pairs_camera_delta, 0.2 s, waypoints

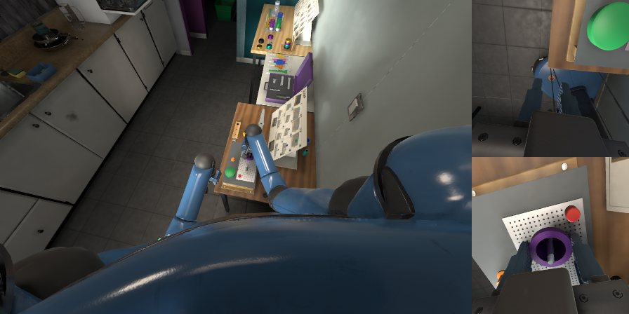R 79 -11 931, 0 47 88, 96 23 -12, 56. L -119 122 815, 0 46 89, 95 27 -14, 24. Base. Camera 905, 0 -47 -88

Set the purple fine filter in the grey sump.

R: position x=+0 y=+0 z=+0 rotation rx=+0.0 ry=-0.1 rz=+0.0 grip=+11 | L: position x=+0 y=+0 z=+0 rotation rx=-0.2 ry=+0.4 rz=+0.4 | base forward=+0 left=+1 turn_left=+0.0
